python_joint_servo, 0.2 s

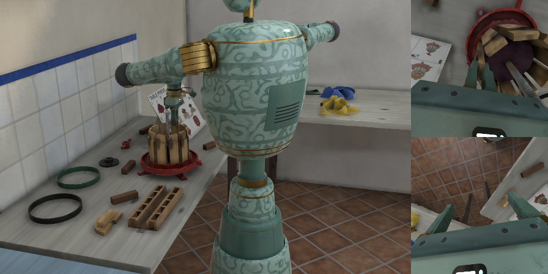R joints 117 85 -116 123 -123 105 -164, 338 -399 329, 0 0 -100, 20 98 0, 110. L joints 76 26 -97 101 102 -97 142, 408 89 187, 0 2 -100, -58 81 2, 10. Torso joints 451. Base. Camera -1166 1125 821, 74 -57 -35, -61 -79 -2
right.servo_j([2.034, 1.482, -2.026, 2.141, -2.145, 1.838, -2.868])
right.gripper.move(0.110)
left.servo_j([1.334, 0.450, -1.686, 1.756, 1.775, -1.692, 2.485])
left.gripper.move(0.010)
torso.move(0.451)
base.move(0.000, 0.000, 0.000)

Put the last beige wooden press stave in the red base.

right.servo_j([2.033, 1.482, -2.026, 2.141, -2.146, 1.838, -2.869])
left.servo_j([1.324, 0.477, -1.676, 1.775, 1.757, -1.670, 2.469])
left.gripper.move(0.000)
